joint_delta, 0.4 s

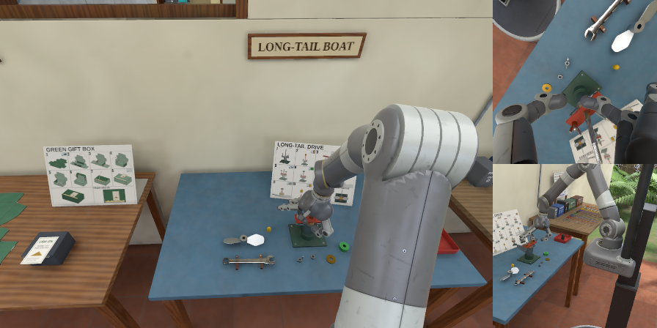R joints 20 29 8 113 -12 41 -60, 560 -97 191, 6 4 -100, 78 62 7, 21, tips 0 -25 157, 30 123 158, 0 19 159, -30 120 162. Torso joints 806. Base. Camera 26 154 927, 78 -2 -63, -3 -100 0

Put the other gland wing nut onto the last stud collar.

R488580492553526348549501t500501500i500502499m500502501r500505495 B500500500
